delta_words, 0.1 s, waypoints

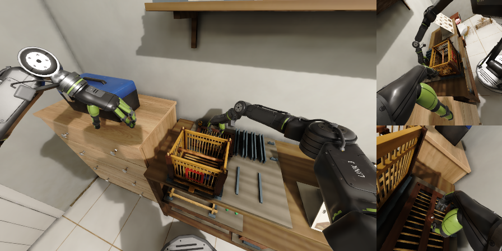R 159 527 525, 0 100 -1, -86 1 52, 38, tips 15 20 124, 23 73 125, 6 73 125, -10 40 66, -22 39 60. L -256 292 327, 0 100 0, -100 0 -9, 96, tips 15 12 123, 21 -106 124, 4 -106 125, -13 -107 122, -28 -104 102. Base. Camera 1426, 0 67 74, 100 0 0

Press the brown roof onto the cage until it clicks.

R right 1 down 10 away 1 ccw 1 open 1t500500500i500500500r500500500l500500500 L left 1 ccw 1 B500500500
